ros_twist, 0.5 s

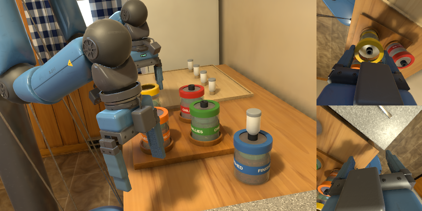R 370 -430 125, 11 -8 -99, -60 -80 0, 94. L 379 -55 143, 3 -3 -100, 94 34 2, 81. Base. Camera 416 -826 410, -1 92 -39, 99 -4 -10

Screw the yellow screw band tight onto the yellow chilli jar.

right_twist: {linear: {x: 0.000, y: 0.000, z: 0.000}, angular: {x: 0.00, y: 0.00, z: 0.00}}
right_gripper: {position: 0.094}
left_twist: {linear: {x: 0.003, y: -0.003, z: -0.025}, angular: {x: 0.06, y: 0.06, z: 0.00}}
left_gripper: {position: 0.072}
cmd_vel: {linear: {x: 0.000, y: 0.000}, angular: {z: 0.000}}
